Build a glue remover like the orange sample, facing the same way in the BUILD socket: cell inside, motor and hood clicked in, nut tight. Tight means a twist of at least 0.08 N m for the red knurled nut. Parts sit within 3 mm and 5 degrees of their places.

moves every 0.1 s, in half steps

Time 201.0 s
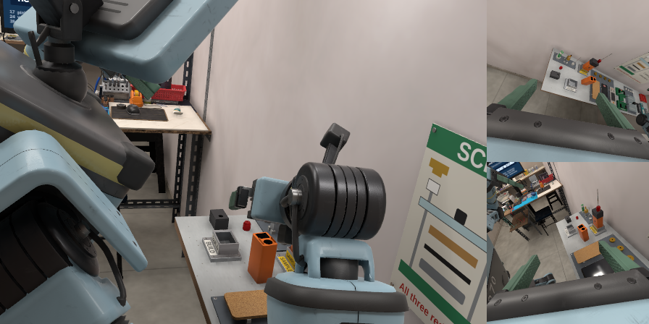C520 R516568399485548586599513510110e519610316 L453559515576564497526464410110e364583530

hold
B500501500
B499505501
B498510502
B497516503
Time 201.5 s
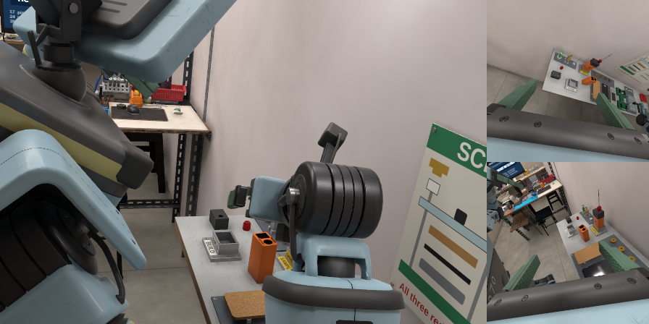C520 R515568401485548586599513510110e518610318 L451559516576564497527464410110e362583532

B497520503
B496524504
B495528505
B495531505
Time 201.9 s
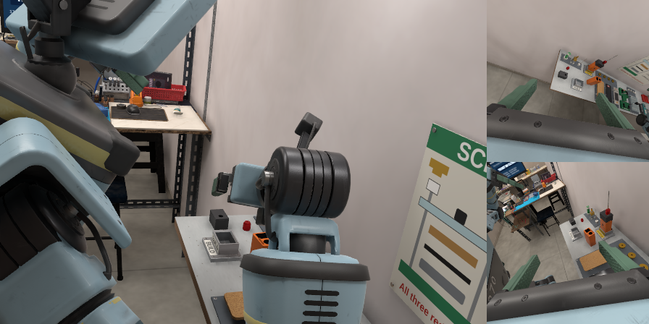C520 R509568411484548586598513511110e512610327 L443559525576565498528464411110e354583540

B494533505
B494535506
B494536506
B494536506
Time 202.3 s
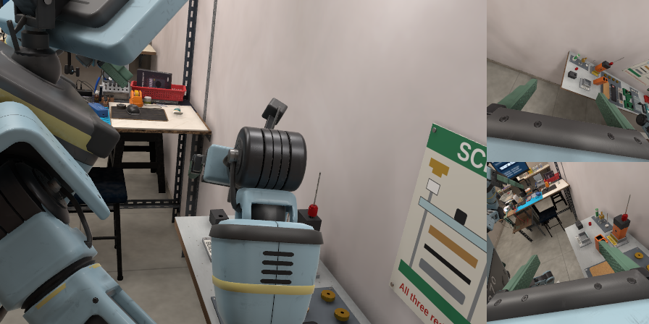C520 R499568425482548586598513513110e504610342 L431559538576564500529464411110e342583551

B493535506
B494534506
B494532506
B495530505
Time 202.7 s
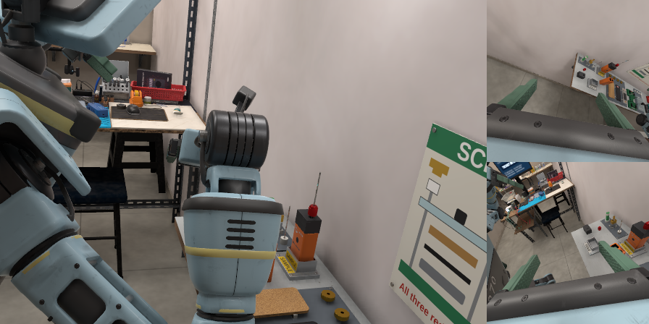C520 R488568439481548585598513515110e495610355 L419559551577564501531464412110e329583562

B496527504
B496523504
B496518504
B497514503
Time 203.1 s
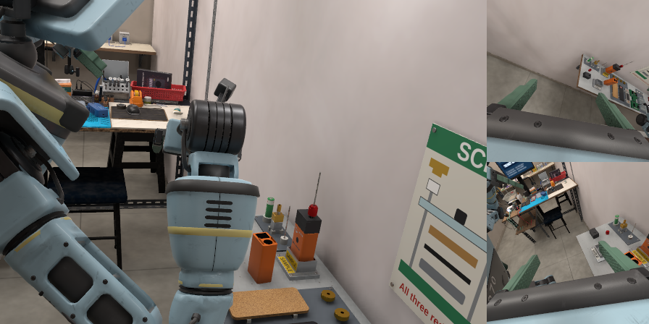C520 R481568449479548585598513516110e489610365 L410559560577564502532464412110e321583569

B499509501
hold
hold
hold
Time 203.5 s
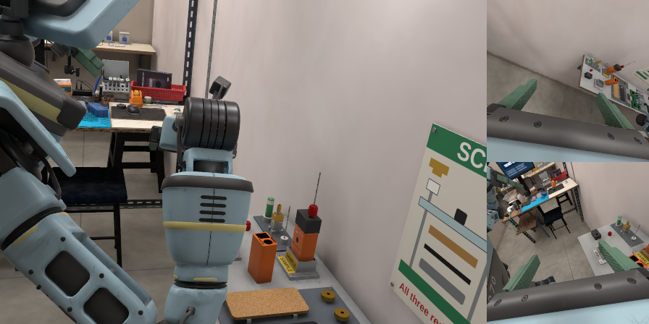C520 R480568450479548585598513516110e488610367 L409559562576564502532464412110e319583571

hold
hold
hold
hold
hold
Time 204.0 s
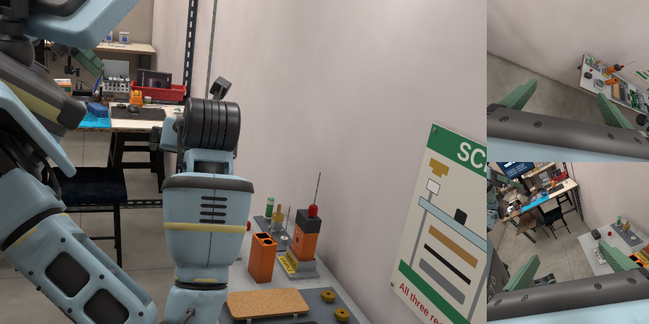C520 R480568450479548585598513516110e488610367 L409559561576564502532464412110e319583571

E487497
E461492
E427484
E396478
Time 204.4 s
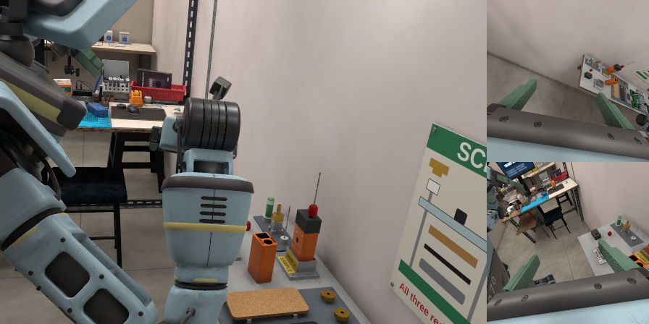C520 R480568450479548585598513516110e488610367 L409559561576564502532464412110e319583571

E377473
E373473
E384475
E410481
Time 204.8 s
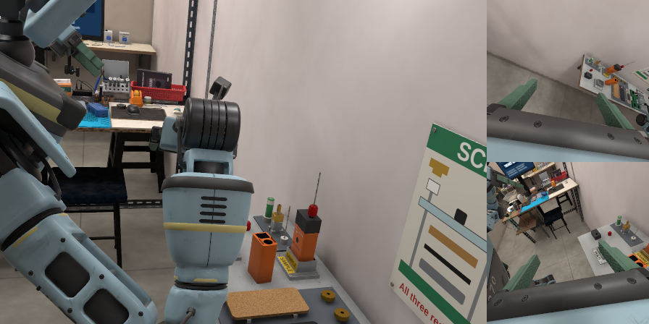C520 R480568450479548585598513516110e488610367 L409559561576564502532464412110e319583571

E445488
hold
hold
hold
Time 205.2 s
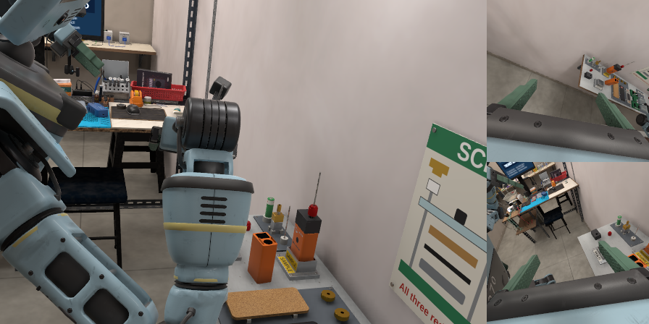C520 R480568450479548585598513516110e488610367 L409559561576564502532464412110e319583571

hold
hold
hold
R520516501494496497460
R542536504487492494460
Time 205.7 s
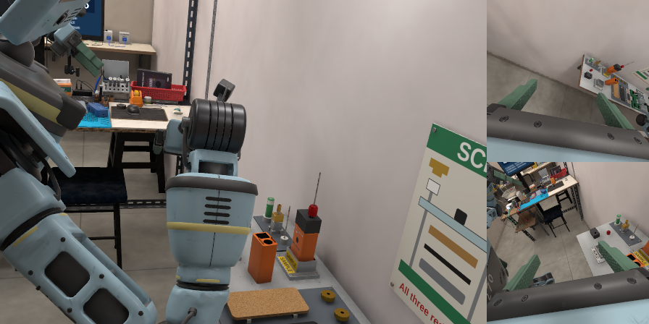C520 R483571450478551583598512518102e488610367 L408559561577564502532464412110e319583571

R562554504479488491460
R578566504475486489468
R586572505474486486500e514476500
R588574506474486484500e519466496
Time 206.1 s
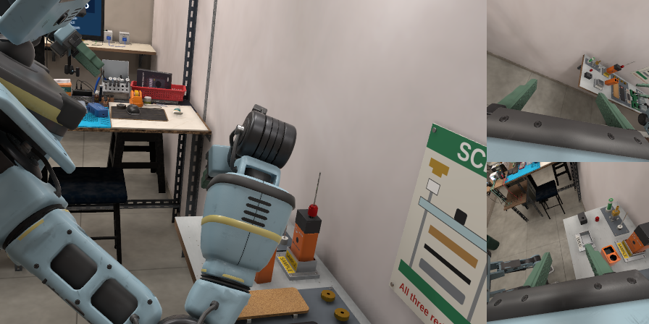C520 R500585452475567570596508527063e490607367 L409559561576564502532464412110e319583571

R588574504474486484500e523460497
R586572503474486484500e525460507
R586568503474486482500e523468521
R582564505476488483500e521466521
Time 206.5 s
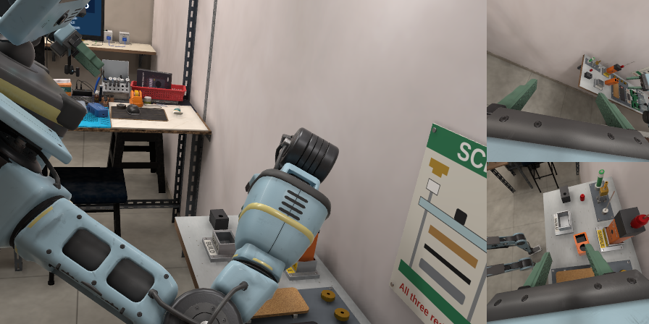C520 R519601453477582553593503537063e495599369 L409559561576564502532464412110e319583571

R562550504482492485500e516472516
R542534502489496490500
R522516501495498495500
hold
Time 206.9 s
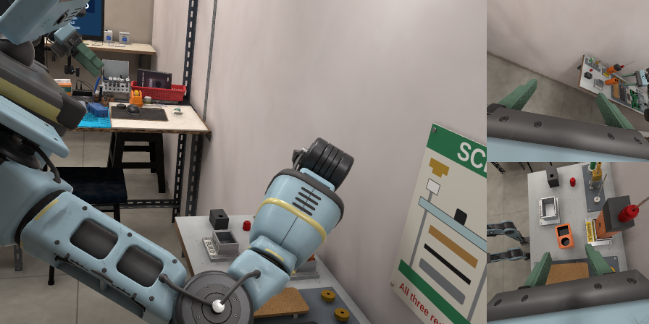C520 R527607453479586546592501540063e497595373 L409559561576564502532464412110e319583571

hold
hold
R490522515500500498500
R482544532500498498500
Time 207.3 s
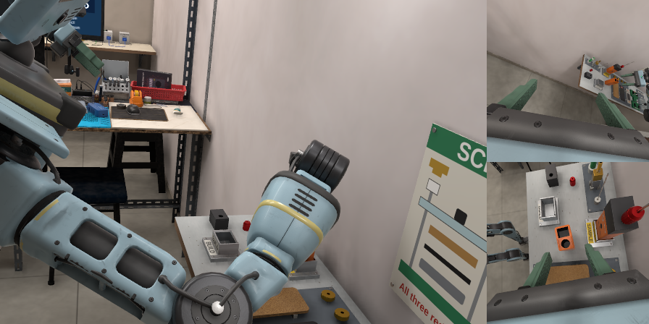C520 R525610455480587546592500540063e497596373 L409559561576564502532464412110e319583571

R479554538500496500500
R481552534
R484546526
R489536521
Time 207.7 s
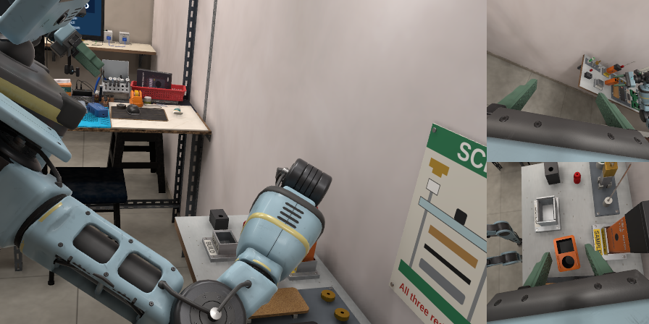C520 R522621462479587545591500541063e495601376 L409559561576564502532464412110e319583571

R494520511
hold
hold
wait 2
R500500500500500500460
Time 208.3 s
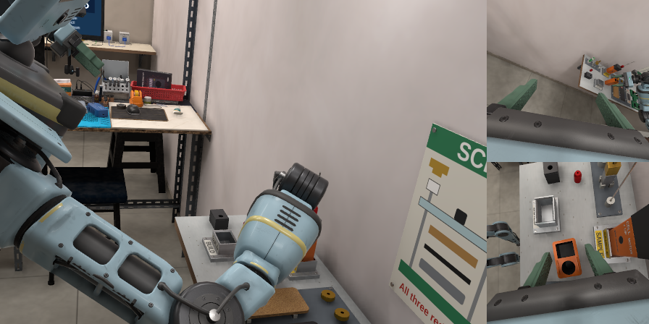C520 R521623463480587545591500541063e495603377 L409559561576564502532464412110e319583571

R500500500500500500460
R500500500500500500460
R500500500500500500460
R500500500500500500466
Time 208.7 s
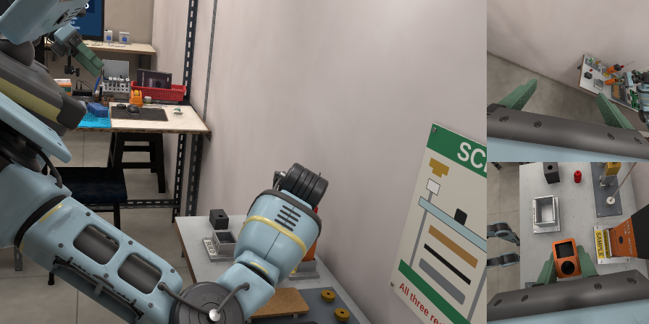C520 R521623463480587545591500541034e495603377 L409559561576564502532464412110e319583571

hold
R500496500
R502478502500506500500
R501460504500516500500
R499462508500534500500
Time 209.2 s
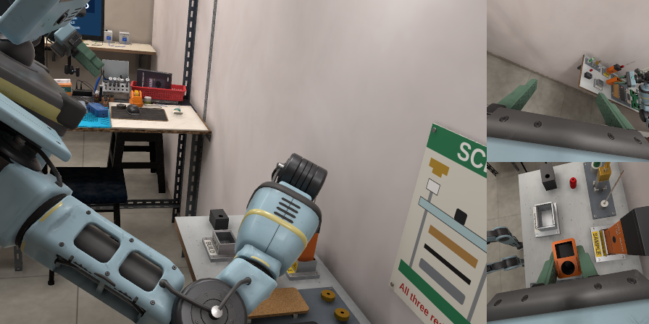C520 R521618463482587546593500536034e496601377 L409559561576564502532464412110e319583571

R498470512502550498500
R500478514502560498500
R500484514502562500500
R498490514502562500500
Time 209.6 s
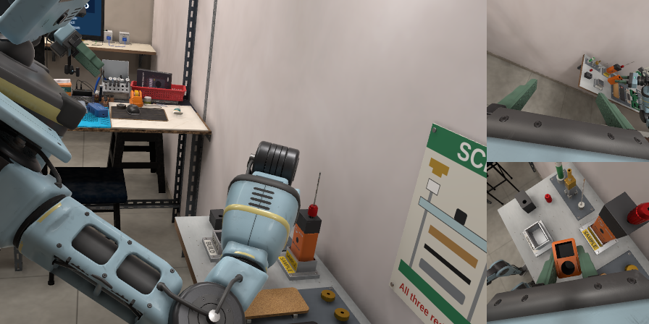C520 R521613466506587549599500488034e495602375 L409559561576564502532464412110e319583571

R498490514502562500500
R500490514502562500500
R500490512500562500500
R498492512500562500500
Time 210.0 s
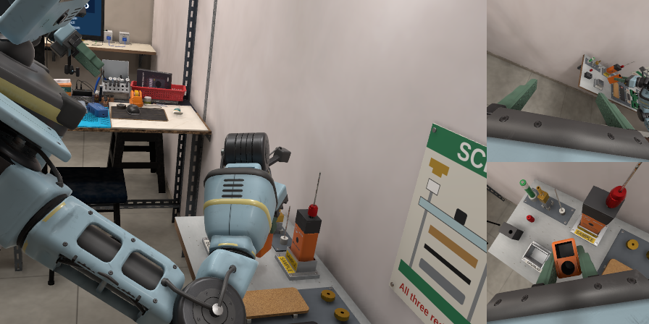C520 R521611469528587541583500444034e495603380 L409559561576564502532464412110e319583571

R498492512502562500500
R498494512502562500500e515478538
R496496512500560500500e526452532
R499494510500562500500e525446538
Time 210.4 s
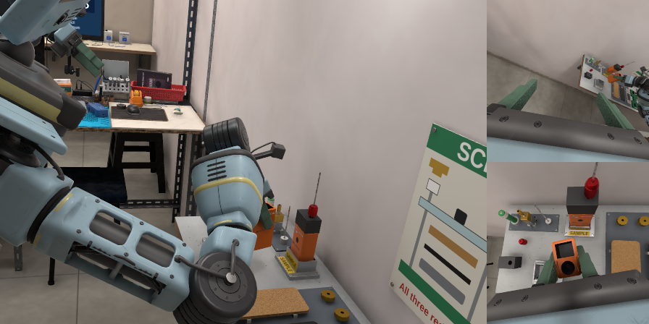C520 R521610472544587524548499412034e498599389 L409559561576564502532464412110e319583571

R499496510502562500500e520448543
R497496510502562500500e518448547
R497498510502562502500e513448552
R497498510502562502500e509446554
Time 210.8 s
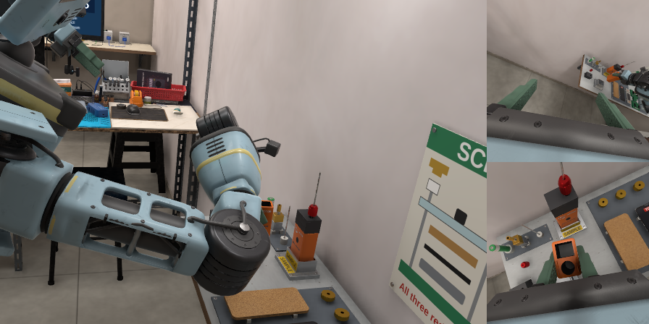C520 R520610474549587504508500400034e502587399 L409559561576564502532464412110e319583571

R497498510500560500500e505448555
R497498510500560500500e503440553
R496498512502562500500e501430553
R496498512502562500500e495436552
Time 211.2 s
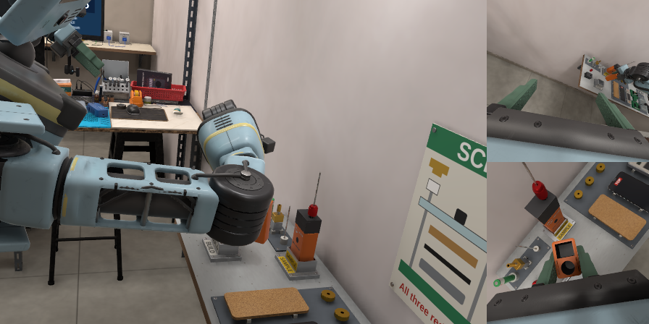C520 R520609476546587481462500408034e503574411 L409559561576564502532464412110e319583571

R495498509502562500500e489448551
R495498509502562500500e485454550
R494500511500560500500e482462548
R494500511500560498500e480470546
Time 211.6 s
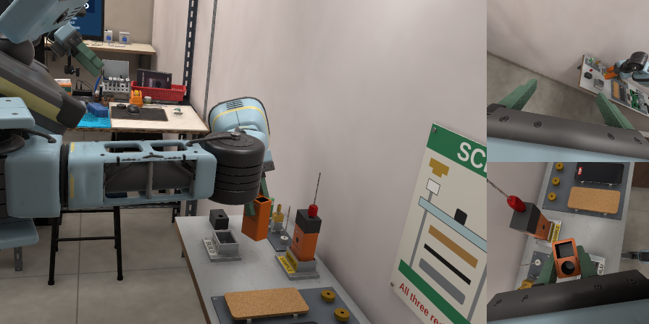C520 R518609479529587460420500440034e500563423 L409559561576564502532464412110e319583571

R494500511500558498500e480478546
R495500509502548500500e484480532
R497500506502536500500e488488527
R500498502500520500500
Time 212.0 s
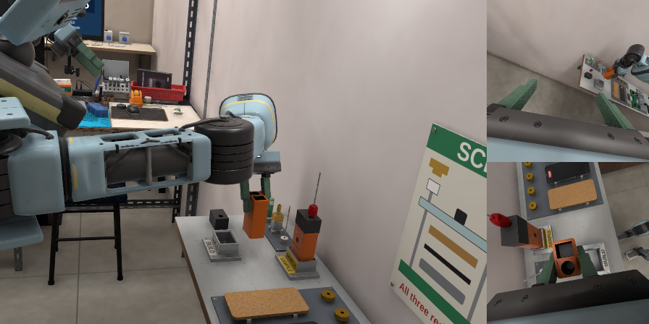C520 R517609481515587453405500470034e496559430 L409559561576564502532464412110e319583571

R498500502500506500500
hold
hold
R480504501e500492500
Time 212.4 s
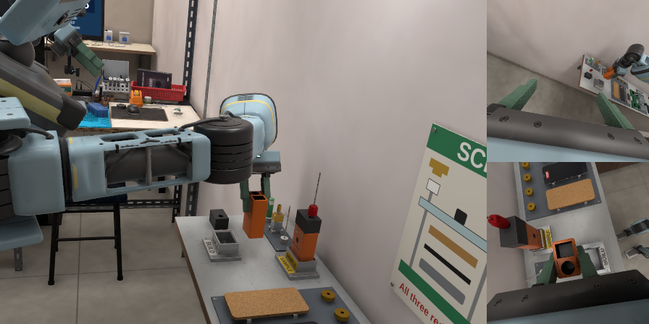C520 R516609481514587453404500471034e496560431 L409559561576564502532464412110e319583571

R455508502e500486500
R445510503e498478500
R445512503500502502500e495476505
R457514502e493476507
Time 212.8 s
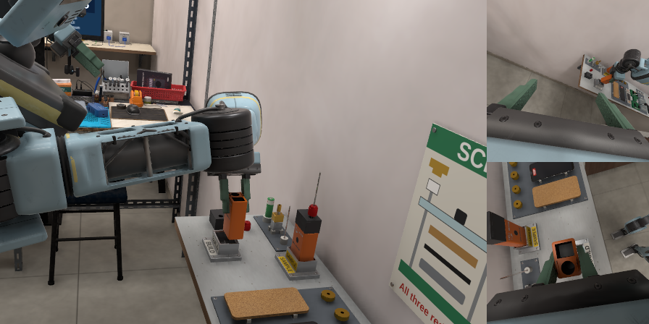C520 R505612482514587453404500471034e495555431 L409559561576564502532464412110e319583571

R471518502e493482509
R486520502e496490503
R496520499e497498506
R500510500e497496504
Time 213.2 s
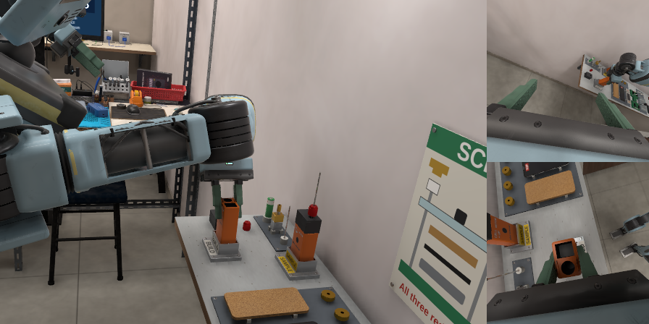C520 R502616482514587453404500472034e494553433 L409559562577564502532464412110e319583571

R500504498500500502500
hold
hold
R498512500e497498504
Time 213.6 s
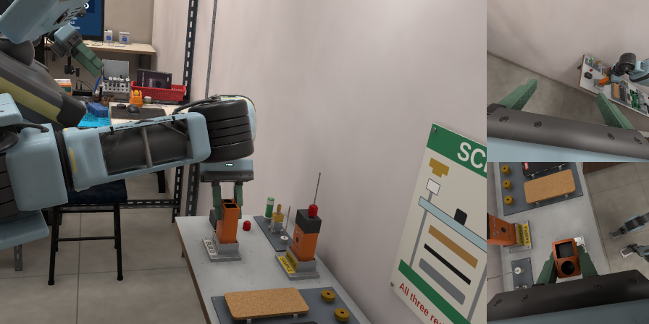C520 R502616482513587453404499472034e494552433 L409559561576564502532464412110e319583571

R498524500e495496509
R498524498e495494509
R498516498e497496506
Re497498504
